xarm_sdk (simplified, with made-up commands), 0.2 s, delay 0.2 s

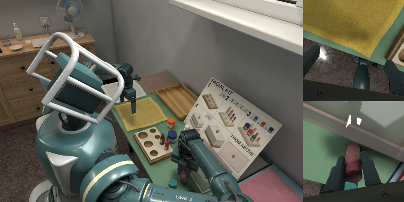R 362 -189 52, -1 0 -100, 42 -91 0, 26. L 360 265 126, 0 0 -100, 0 -100 0, 110. Base. Camera -69 -556 823, 47 66 -59, 82 -58 1
right.set_servo_cartesian([361.6, -189.3, 52.1, -179.8, 0.2, 25.0])
right.set_gripper_position(200)
left.set_servo_cartesian([360.3, 265.3, 126.1, 180.0, 0.0, 0.0])
left.set_gripper_position(850)
base.move(0.0, 0.0, 0.0)

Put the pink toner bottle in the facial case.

right.set_servo_cartesian([361.2, -187.9, 75.5, -179.7, 0.2, 23.7])
right.set_gripper_position(174)
base.move(-0.1, 0.0, 0.0)
